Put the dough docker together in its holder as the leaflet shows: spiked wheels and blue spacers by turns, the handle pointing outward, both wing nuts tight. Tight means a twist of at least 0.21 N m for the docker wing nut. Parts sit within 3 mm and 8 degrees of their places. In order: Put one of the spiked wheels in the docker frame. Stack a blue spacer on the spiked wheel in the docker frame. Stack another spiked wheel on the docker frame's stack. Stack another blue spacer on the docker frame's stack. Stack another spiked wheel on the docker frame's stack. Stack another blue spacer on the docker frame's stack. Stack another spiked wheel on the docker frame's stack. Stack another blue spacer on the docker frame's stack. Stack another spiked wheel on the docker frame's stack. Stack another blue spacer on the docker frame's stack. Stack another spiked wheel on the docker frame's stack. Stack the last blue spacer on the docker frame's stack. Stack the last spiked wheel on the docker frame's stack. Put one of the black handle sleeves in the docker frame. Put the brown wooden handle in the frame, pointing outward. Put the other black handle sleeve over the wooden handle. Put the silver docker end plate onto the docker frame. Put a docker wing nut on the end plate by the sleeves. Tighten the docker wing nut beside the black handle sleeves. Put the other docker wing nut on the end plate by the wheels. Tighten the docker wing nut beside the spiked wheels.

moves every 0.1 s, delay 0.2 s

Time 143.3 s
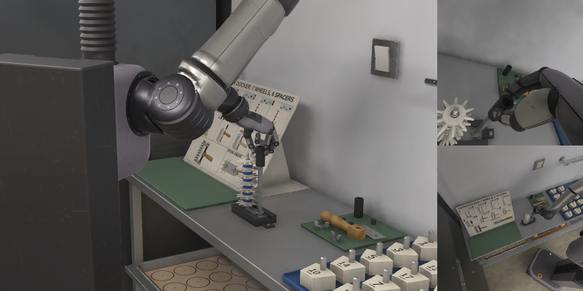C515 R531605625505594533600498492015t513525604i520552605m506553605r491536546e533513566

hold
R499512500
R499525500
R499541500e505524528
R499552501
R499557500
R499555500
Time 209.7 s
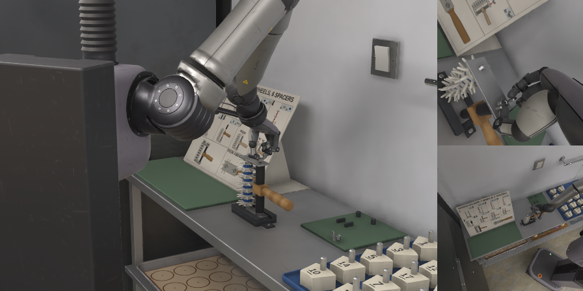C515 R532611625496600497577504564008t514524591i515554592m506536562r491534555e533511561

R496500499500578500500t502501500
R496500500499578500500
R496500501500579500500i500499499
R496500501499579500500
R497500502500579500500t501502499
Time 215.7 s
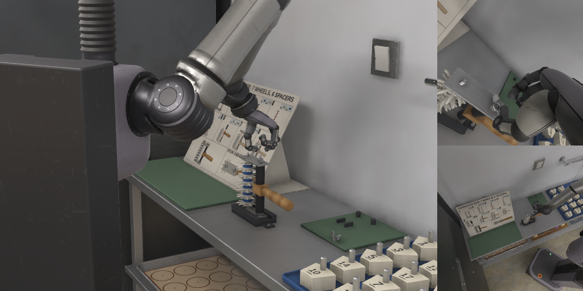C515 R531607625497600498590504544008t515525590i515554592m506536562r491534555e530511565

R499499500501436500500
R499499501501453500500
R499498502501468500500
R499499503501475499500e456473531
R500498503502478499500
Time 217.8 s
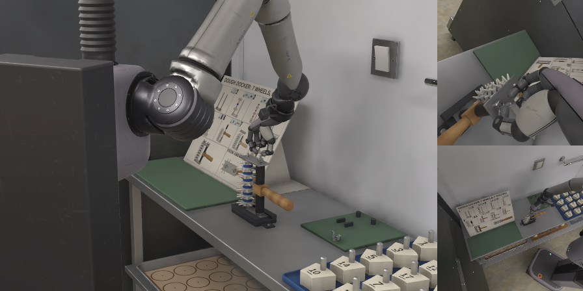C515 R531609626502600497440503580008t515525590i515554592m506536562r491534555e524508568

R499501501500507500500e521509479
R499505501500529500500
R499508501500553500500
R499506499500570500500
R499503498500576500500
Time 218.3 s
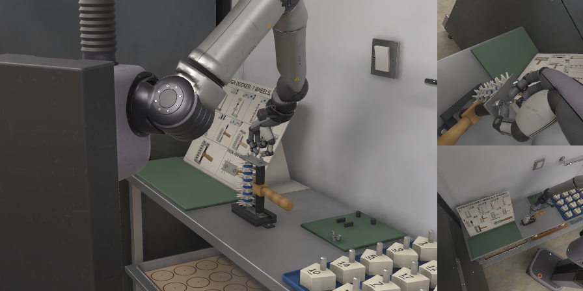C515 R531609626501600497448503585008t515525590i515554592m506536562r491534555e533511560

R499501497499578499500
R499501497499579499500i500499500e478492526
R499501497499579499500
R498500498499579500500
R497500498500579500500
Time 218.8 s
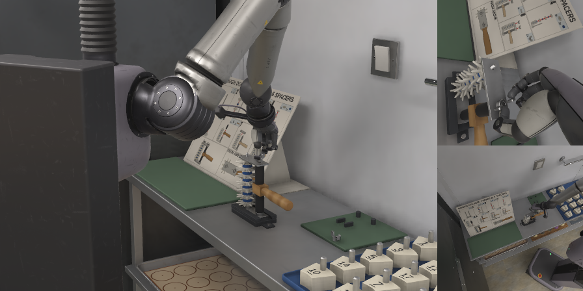C515 R532611626498600497547503588008t513525590i515554592m506536562r491534555e529507560

R496500499499579500500t503501500
R495501499499579500500
R495501500499579500500
R494501501499579500500
R495501501499579501500
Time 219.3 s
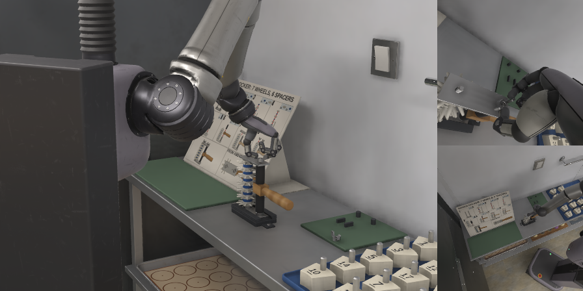C515 R532611625496600501600504496008t514525590i515554592m506536562r491534555e518509577

R495501502500579501500
R496500502500564501500
R498497501500520500500
R499493501500473500500
R499490500500440500500t501501501
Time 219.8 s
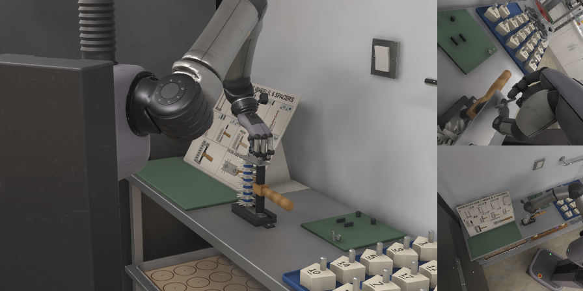C515 R531611625499600504543504410008t515525590i515554592m506536562r491534555e520519587

R499489499500426500500
R499490499500422500500t499500500
R500491500500421500500e505474462
R500494500500421499500e511479458
R499497500500422499500e518486455
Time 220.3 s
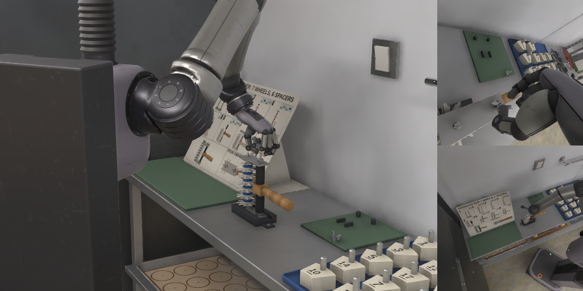C515 R531608625497600502584504446007t516526591i515554592m506536562r491534555e519512580

R498499500500422499500
R498499501500422500500
R498499501500421500500
R498500501500421500500
R499500501501423499500
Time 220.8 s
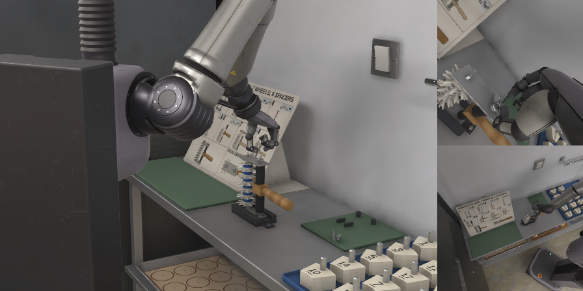C515 R531607625497600498585504552007t515525591i515554592m506536562r491534555e527507562

R499499502501424499500
R499502502501423500500
R498505500500428500500
R499506498499449501500
R500504497499473501500
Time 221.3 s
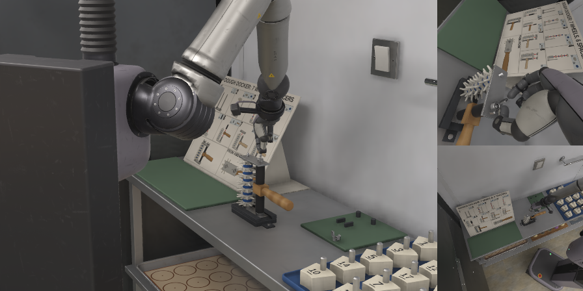C515 R531607626502600497481503598007t515525591i515554592m506536562r491534555e525505560

hold
hold
hold
hold
hold
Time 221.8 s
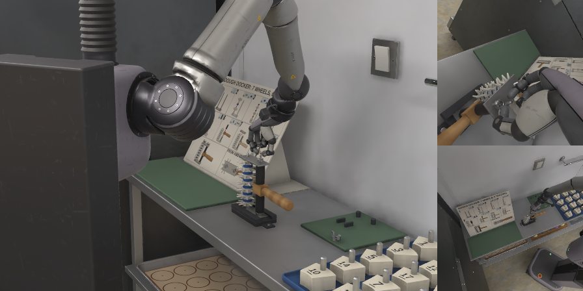C515 R531609626502600497440504580007t515525591i515554592m506536562r491534555e527508566

Re507502495
R498499500500501500500e511503491
R499502500500518500500e511501485
R499507500501542500500
R499508500501563500500
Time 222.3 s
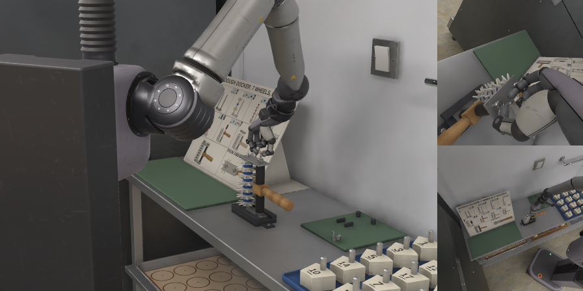C515 R531609626502600497440504580007t515525591i515554592m506536562r491534555e528509565

R499505498500574500500
R499502496499577500500
R499500496499579500500
R499500497499579500500
R498499498500579499500
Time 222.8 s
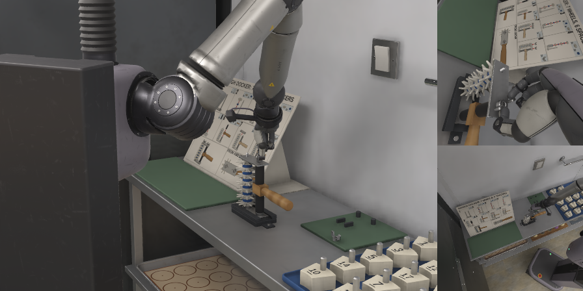C515 R531611626499600497515503599008t514524591i515554592m506536562r491534555e535511555

R497499499500579499500i499500500
R497499499500579499500
R496500499500579499500t502501500
R496500500500579500500
R495500501500579500500
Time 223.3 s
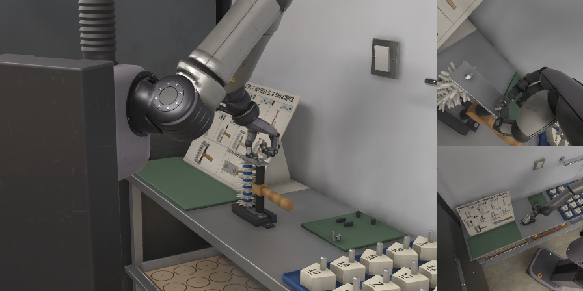C515 R532611625496600499596504529008t514525591i515554592m506536562r491534555e529512569

R495500501500579500500
R496500502499579500500t502501499i500500499
R496500502499577501500
R497498502500544501500
R499495501500495500500i500499500
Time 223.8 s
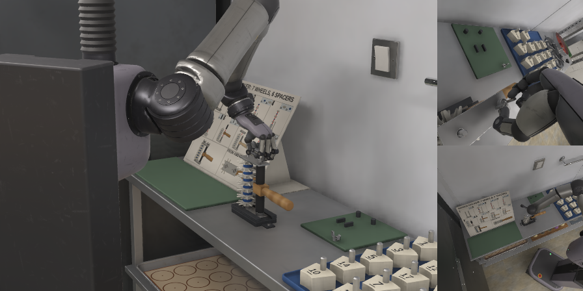C515 R531611625498600503568504427008t514525591i514554592m506536562r491534555e525520583

R499491500500453500500i500498500e493481488
R499489499500431500500t501500500e493473479
R499489499500424500500
R500490500500422500500t499499500
R500493500500421500500
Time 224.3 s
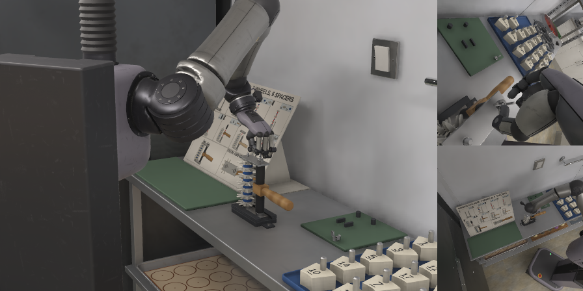C515 R531610625498600503562504422007t516526590i515554591m506536562r491534555e525519583

R500495500500421499500
R499498500500421499500
R498499501501422500500
R498499501500422500500
R498500501500422500500e516501457
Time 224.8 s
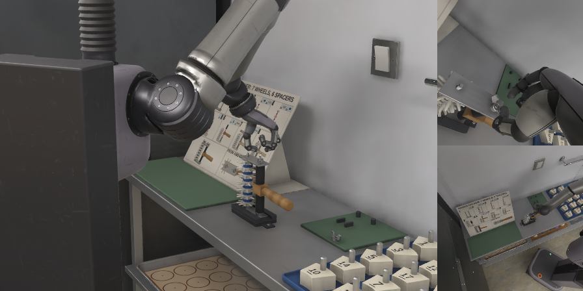C515 R531607625496600499595504532008t515525590i515553591m506536562r491534555e531511566

R498500500501431500500
R499499501501444500500
R499498502502456500500e452470529
R500497503502463499500
R499498503502461500500
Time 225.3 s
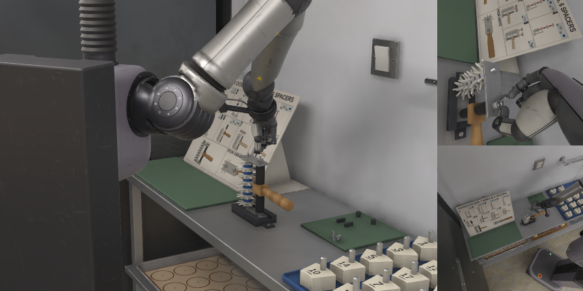C515 R531607625498600495529505596008t515525590i515553591m506536562r491534555e535510552

R498503501500449500500
R499506499499443501500e496513534
R499507498499456500500
R499504498499476501500
hold
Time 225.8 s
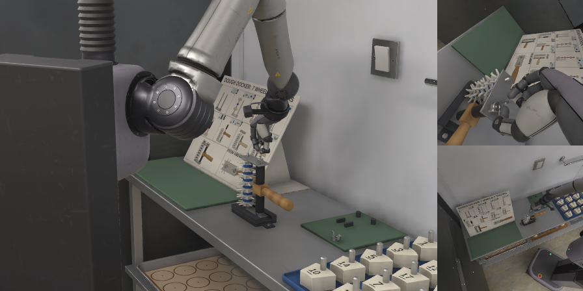C515 R531608626502600498458503591008t515525590i515553591m506536562r491534555e521505567

hold
hold
hold
Re505501495
Re514503488
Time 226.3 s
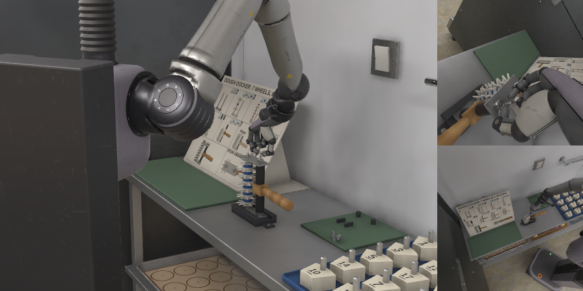C515 R531609626502600497440503580008t515525590i515553591m506536562r491534555e522507570

Re521505482
Re524507479
R499499500500501499500e523508480
R499503501500520499500e516504479
R499507501500544500500
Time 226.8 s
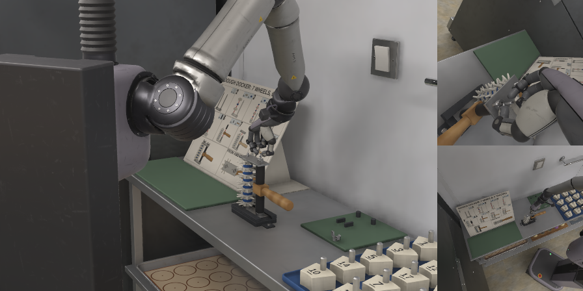C515 R531609626502600497440503580008t515525590i515553591m506536562r491534555e528509565

R499507500501565500500
R499504498500574500500e508500483
R499502497499578500500e507503494
R498501496499579500500t501501500i500501500
R498501497499579500500
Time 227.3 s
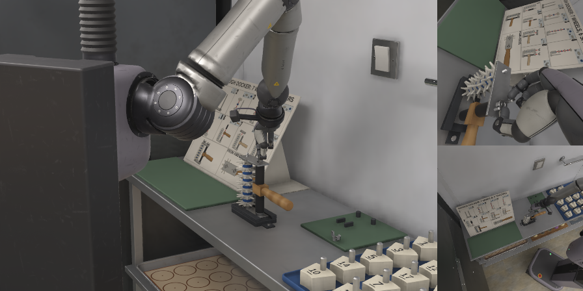C515 R531611626500600497496503600008t514524590i515553591m506536562r491534555e533509557

R498500498500579499500
R497500498500579499500t502501501
R496500499499579499500
R496500499499579500500
R496501500499579500500i500499500
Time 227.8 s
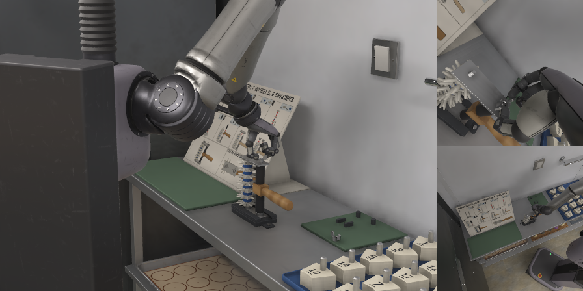C515 R532611625496600499588504548008t513525590i515555591m506536562r491534555e528510567

R495501501499579500500t503501500
R495501501499579500500
R495501502500579501500
R496500502500576501500e505524519
R497498502500539500500i500499500
